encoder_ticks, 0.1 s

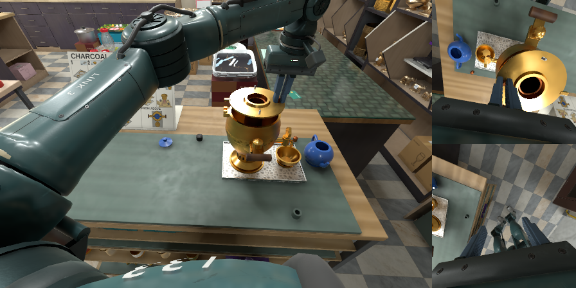R joints 135 70 -113 124 114 -98 88, 336 -289 311, -1 0 -100, -57 -82 0, 72. L joints 99 5 -88 46 93 -99 -118, 593 60 270, 0 4 -100, -34 94 4, 7. Torso joints 481. Base. Head 23 44. Camera 105 32 543, 66 28 -70, 39 -92 0
3585,2841,764,3459,3340,929,3044,72,3172,2102,1047,2572,3101,918,701,7,481,0,0,2048,2312,2549

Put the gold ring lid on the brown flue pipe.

3583,2843,763,3461,3338,931,3043,72,3156,2108,1037,2587,3098,936,709,0,483,0,0,2048,2312,2549
